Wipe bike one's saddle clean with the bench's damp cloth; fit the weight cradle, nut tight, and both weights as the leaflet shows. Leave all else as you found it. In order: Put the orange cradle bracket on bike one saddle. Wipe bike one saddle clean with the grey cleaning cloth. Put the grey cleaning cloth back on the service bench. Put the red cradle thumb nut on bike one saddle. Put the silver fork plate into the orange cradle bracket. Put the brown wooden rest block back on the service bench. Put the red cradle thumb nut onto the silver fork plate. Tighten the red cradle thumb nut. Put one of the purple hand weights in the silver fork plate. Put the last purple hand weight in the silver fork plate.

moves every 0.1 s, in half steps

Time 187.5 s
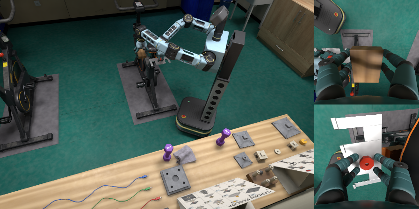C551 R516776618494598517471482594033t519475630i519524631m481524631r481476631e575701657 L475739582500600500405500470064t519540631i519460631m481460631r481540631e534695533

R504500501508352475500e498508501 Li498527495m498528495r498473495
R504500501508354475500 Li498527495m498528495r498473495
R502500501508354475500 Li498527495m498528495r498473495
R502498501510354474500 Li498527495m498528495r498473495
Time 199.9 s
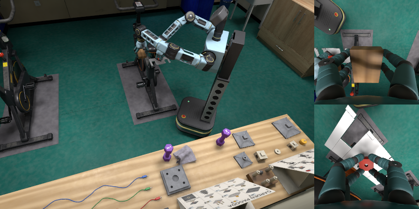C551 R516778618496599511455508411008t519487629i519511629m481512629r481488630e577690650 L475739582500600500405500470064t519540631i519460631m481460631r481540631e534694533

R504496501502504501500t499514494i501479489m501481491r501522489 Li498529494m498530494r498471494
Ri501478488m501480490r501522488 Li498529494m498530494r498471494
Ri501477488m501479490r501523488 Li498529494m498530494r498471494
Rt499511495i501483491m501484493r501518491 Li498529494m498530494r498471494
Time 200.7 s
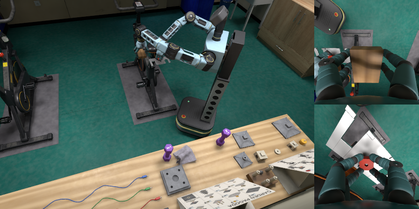C551 R516777618495599516459512410013t519486630i519514630m481514630r481485631e577689648 L475739582500600500405500470064t519540631i519460631m481460631r481540631e534694533

R502494499510374480500t500491500i500509500m500509500r500491499e494528521 Li498529494m498530494r498471494
R502498501509360476500t500490501i500510501m500511501r500491500 Li498529494m498530494r498471494
R502500501509354476500t500494501r500493500 Li498529494m498530494r498471494
R503500503509354476500i500503501m500503501r500497500 Li498529494m498530494r498471494
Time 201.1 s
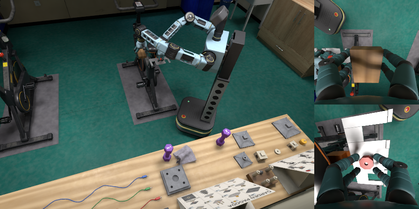C551 R516777618494598517530518406031t519476630i519523630m481524630r481476631e576693651 L475739582500600500405500470064t519540631i519460631m481460631r481540631e534694533

R504500501509352476500 Li498529494m498530494r498471494
R504500501510354474500 Li498529494m498530494r498471494
R502498501508354473500 Li498529494m498530494r498471494
R502500501508354473500 Li498529494m498530494r498471494
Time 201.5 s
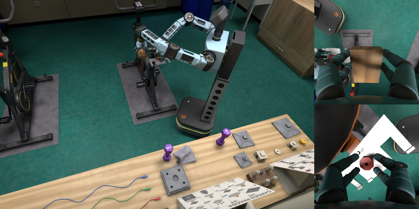C551 R516777618494598518591513460032t519476631i519524631m481524631r481475631e576696654 L475739582500600500405500470064t519540631i519460631m481460631r481540631e534694533

R502498501508352475500 Li498529494m498530494r498471494
R504500501508352475500 Li498529494m498530494r498471494
R504498501509352476500 Li498529494m498530494r498471494
R504498501509352476500 Li498529494m498530494r498471494
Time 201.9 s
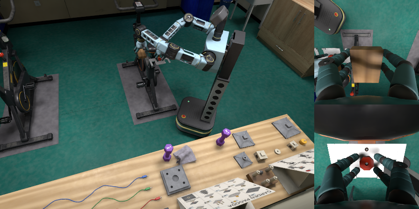C551 R516777618494598517592499540032t519476631i519524631m481524631r481475631e576698656 L475739582500600500405500470064t519540631i519460631m481460631r481540631e534694533

R502498501510352474500 Li498529494m498530494r498471494
R502500501508354473500e499510502 Li498529494m498530494r498471494
R502498501508354473500 Li497529494m498530494r497471494
R504500501508354475500 Li497529494m497530494r497471494
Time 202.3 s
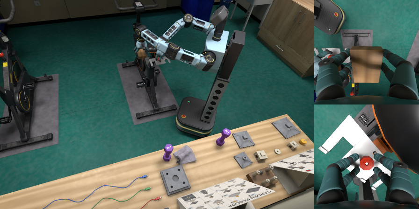C551 R516777618494598517532485593032t519476631i519524631m481524631r481475631e575700656 L475739582500600500405500470064t519540631i519460631m481460631r481540631e534694533

R504498501508352475500 Li497529494m497530494r497471494
R504498501508352475500 Li497529494m497530494r497471494
R502498501508352473500 Li497529494m497530494r497471494
R502498501510354474500 Li497529494m497530494r497471494
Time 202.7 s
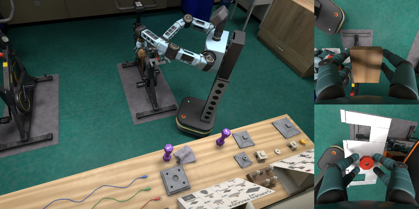C551 R516777618494598517452482586032t519476631i519524631m481524631r481475631e575701658 L475739582500600500405500470064t519540631i519460631m481460631r481540631e534694533

R502500501510354474500 Li497529494m497530494r497471494
R502500499508352475500 Li497529494m497530494r497471494
R504500501508352473500 Li497529494m497530494r497471494
R504498501508358475500 Li497529494m497530494r497471494
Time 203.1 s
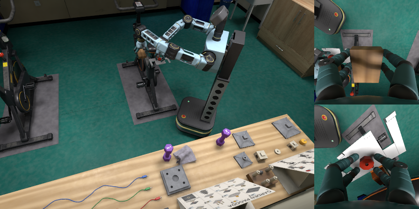C551 R516777618494598517406489531032t519476631i519524631m481524631r481475631e575703658 L475739582500600500405500470064t519540631i519460631m481460631r481540631e534694533

R504498501506386479500e499504498 Li497529494m497530494r497471494
R502498501505418485500 Li497529494m497530494r497471494
R502498501502454492500 Li497529494m497530494r497471494
Li497529494m497530494r497471494
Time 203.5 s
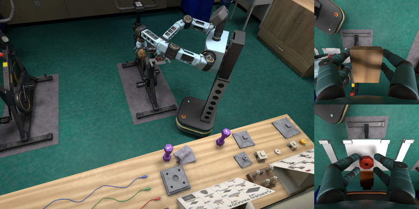C551 R516777618494598517405500468032t519476631i519524631m481524631r481475631e575704658 L475739582500600500405500470064t519540631i519460631m481460631r481540631e534695533

Li497529494m497530494r497471494
Li497529494m497530494r497471494
Li497529494m497530494r497471494
Li497529494m497530494r497471494
R502500501498500499500t500511500i500490500m500490500r500511500 Li497529494m497530494r497471494
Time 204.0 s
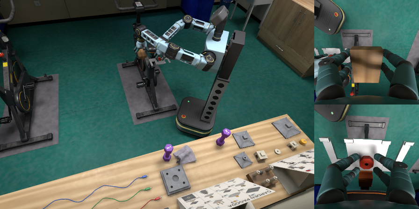C551 R516777618494598517406501465032t519476631i519524631m481524631r481475631e575704658 L475739582500600500405500470064t519540631i519460631m481460631r481540631e534695533

R501502502496500499500t500505499i500491498m500492498r500508498 Li497529494m497530494r497471494
R501504502492500498500t500503500i500496500m500497500r500503500 Li497529494m497530494r497471494
R503504503490500497500t500504500i500496500m500496500r500504500 Li497529494m497530494r497471494
R503504503492508500500t500503501i500497501r500502501 Li497529494m497530494r497471494
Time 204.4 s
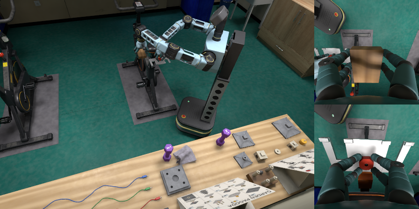C551 R516777618495599514406501465019t519482631i519517631m481518630r481482630e575704659 L475739582500600500405500470064t519540631i519460631m481460631r481540631e534695533

R503500503494520500500t500504501r500503501 Li497529494m497530494r497471494
R502500501496550505500t500501500i500498500r500501500 Li497529494m497530494r497471494
R502498501495588511500t499507497i500489495m500489496r500510496 Li497529494m497530494r497471494
R502500501495620515500t499512494i500482492m500482492r500517492 Li497529494m497530494r497471494
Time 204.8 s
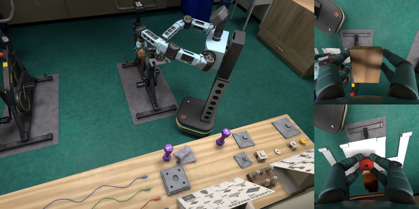C551 R516778619496599512400497495011t519486631i519513630m481514631r481486630e575705660 L475739582500600500405500470064t519540631i519460631m481460631r481540631e534695533

R504498501495640517500i500485493m500483492r500515493 Li497529494m497530494r497471494
R504498501495646517500i500485493m500483492r500515493e500490494 Li497529494m497530494r497471494
R504496501494648519500t500512495i500482492m500481491r500517493 Li497529494m497530494r497471494
R504496501494648519500t500514494i500480490m500478489r500519491 Li497529494m497530494r497471494
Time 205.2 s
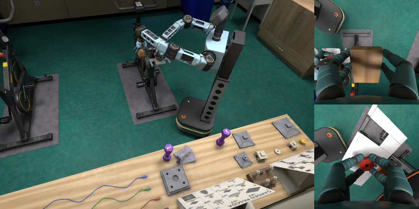C551 R516778619496599512428489569009t519487630i519512630m481513630r481488629e576703659 L475739582500600500405500470064t519540631i519460631m481460631r481540631e534694533

R504496501494650519500i500479489 Li497529494m497530494r497471494
R502496501494650519500 Li497529494m497530494r497471494
R502496501494650519500i500480489r500517492e500488492 Li497529494m497530494r497471494
R502496501494648519500 Li497529494m497530494r497471494
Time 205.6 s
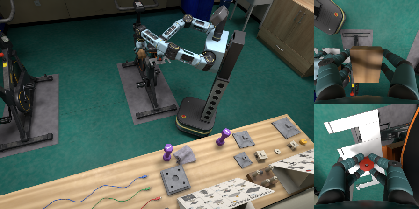C551 R516778619497599512504488599009t519487630i519512630m481513630r481488629e576702659 L475739582500600500405500470064t519540631i519460631m481460631r481540631e534694533

R504498501494648521500 Li497529494m497530494r497471494
R504496501494648521500t499512495i500480490m500480490r500516493 Li497529494m497530494r497471494
R502496501496650522500 Li497529494m497530494r497471494
R502496501496650520500 Li497529494m497530494r497471494
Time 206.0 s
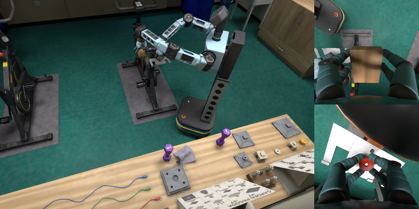C551 R516778619496599511569495572008t519487630i519511630m481512629r481488629e576700658 L475739582500600500405500470064t519540631i519460631m481460631r481540631e534695533

R502496501497650518500e499484483 Li497529494m497530494r497471494
R502496501496648520500i500482491m500482492r500515494 Li497529494m497530494r497471494
R502496501496648520500t500512495i500483491m500483493 Lt501481498i497529494m497530494r497471494
R502496501497648518500r500515494 Li497529494m497530494r497471494
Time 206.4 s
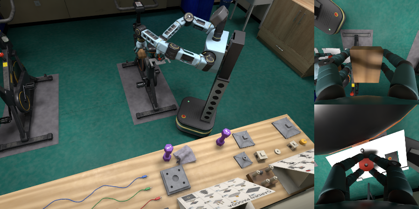C551 R516778619496599511600504497008t519487630i519511630m481512629r481487629e576697657 L475739582500600500405500470064t519540631i519460631m481460631r481540631e534695533

R502496501497650518500t500511495i500484491m500484493r500515494 Li497529494m497530494r497471494
R502496501497650518500i500484492m500485494r500514494 Li497529494m497529494r497471494
R502496501497650518500t499510495i500485492m500486494 Li497529494m497529494r497471494
R502496501497648518500i500486493 Li497529494m497529494r497471494
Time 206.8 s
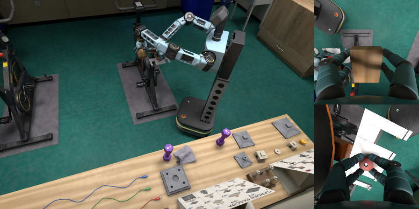C551 R516778618496599511565511424008t520487630i519511630m481512629r481487630e576695655 L475739582500600500405500470064t520540631i519460631m481460631r481540631e534695533

R501496502495648515500t499509496e499482475 Li497529494m497529494r497471494
R501496502495648517500t499510496i500485493m500485494r500515494 Li497529494m497529494r497471494
R503496503495650517500t499512495i500483492m500483493r500517493 Li497529494m497529494r497471494
R503496503496626513500i500483491m500483492r500517492 Li497529494m497529494r497471494
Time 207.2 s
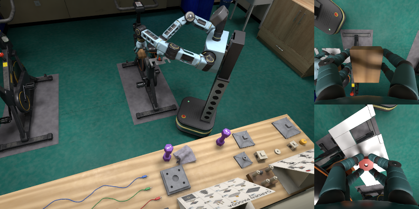C551 R516778618496599511477510403008t519487630i519511630m481512630r481487630e577691651 L475739582500600500405500470064t520540631i519460631m481460631r481540631e534694533

R503496503497582510500 Li497529494m497529494r497471494
Rt499511495i500484492m500483492r500516492 Li497529494m497529494r497471494
Li497529494m497529494r497471494
Rt499510496i500485493m500484493r500515493 Li497529494m497529494r497471494
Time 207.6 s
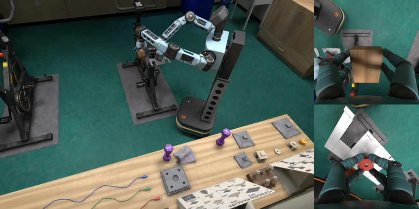C551 R516778618496599511453508412008t519487630i519511630m481513630r481487630e577690650 L475739582500600500405500470064t520540631i519460631m481460631r481540631e534694533

Li497529494m497529494r497471494
R504496501502498501500t500508497i500488495m500487495r500512495 Li497529494m497529494r497471494
R504494501508498502500t500503499i500496498m500496498r500504498 Li497529494m497529494r497471494
R504492499514492502500t500499500i500501500m500501500r500499500 Li497529494m497529494r497471494
R504492499516454496500t500497500i500503500m500503500r500497500 Li497529494m497529494r497471494
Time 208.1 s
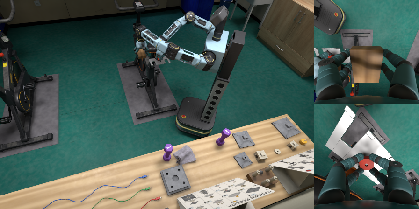C551 R516778618495599515455511411011t519486630i519513630m481515630r481485630e577689649 L475739582500600500405500470064t520540631i519460631m481460631r481540631e534694533

R504494499514410489500t500495500i500504500m500504500r500495500 Li497529494m497529494r497471494
R504496501510374480500t499490500i500509500m500509500r500491500 Li497529494m497529494r497471494
R504498501509358476500t499491501i500510501r500491500 Li497529494m497529494r497471494
R502500501508354473500t499494501i500509501r500494501 Li497529494m497529494r497471494
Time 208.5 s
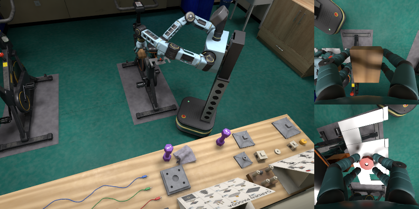C551 R516777618494598518520519404029t519477631i519522631m481522630r481477631e576691650 L475739582500600500405500470064t520540631i519460631m481460631r481540631e534694533

R502498501508354473500i500504501m500503501 Li497529494m497529494r497471494
R502500501508354473500i500501500 Li497529494m498529494r497471494
R504500501509354476500i500499500 Li498529494m498529494r498471494
R504500501508352475500 Li498529494m498529494r498471494
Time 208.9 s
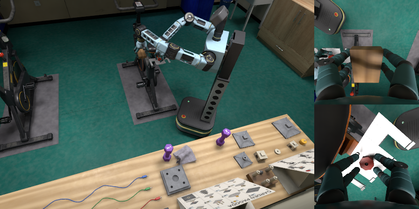C551 R516777618494598518586514450033t518476631i519525631m481524631r481475631e576694652 L475739582500600500405500470064t520540631i519460631m481460631r481540631e534694533

R504498501508352475500 Li498529494m498529494r498471494
R504498501508352475500 Li498529494m498529494r498471494
R502498501509352476500e498512506 Li498529494m498529494r498471494
R502500501509354476500 Li498529494m498529494r498471494
